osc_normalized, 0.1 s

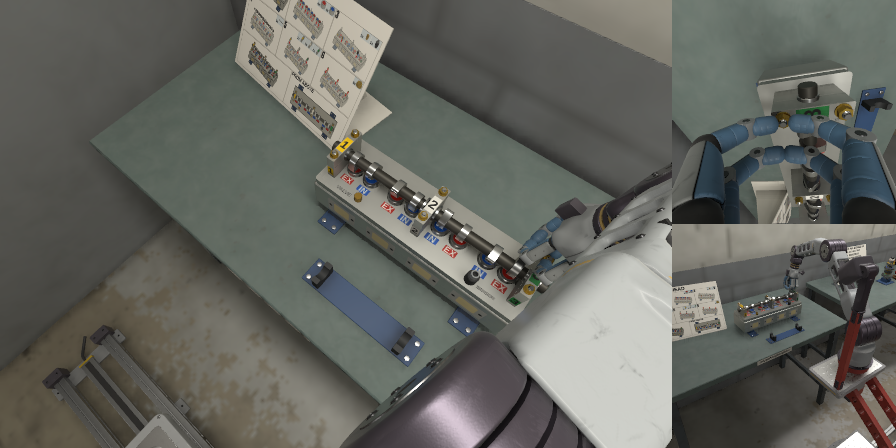R 934 -100 1058, 2 20 -98, -99 12 0, 9, tips 18 -13 131, 18 13 131, -18 7 130, -18 -6 130. Base. Camera 558 0 1639, 31 29 -91, 65 -76 -1

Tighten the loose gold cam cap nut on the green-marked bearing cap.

[0.000, 0.000, 0.000, 0.000, 0.000, 0.000, 0.82, 0.000, -0.010, 0.001, 0.000, 0.010, 0.002, 0.000, 0.000, 0.000, 0.000, 0.000, 0.000, 0.000, 0.000, 0.000]
